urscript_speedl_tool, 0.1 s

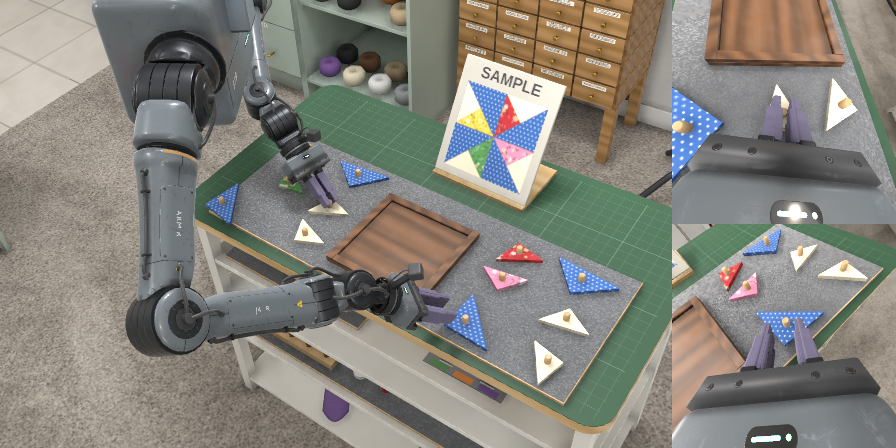R 103 1144 913, 80 57 21, 25 0 -97, 30. L -122 1178 1273, 49 62 -61, -78 0 -63, 11. Base. Camera 1217, -6 70 71, 100 9 0

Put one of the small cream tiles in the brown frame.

speedl(in_tool([0.000, 0.000, 0.000, 0.00, 0.00, 0.00]), a=5) # right
rq_move(173) # right
speedl(in_tool([0.080, -0.001, -0.065, 0.00, 0.00, 0.00]), a=5) # left
rq_move(254) # left
set_base([0.000, 0.000, 0.00])
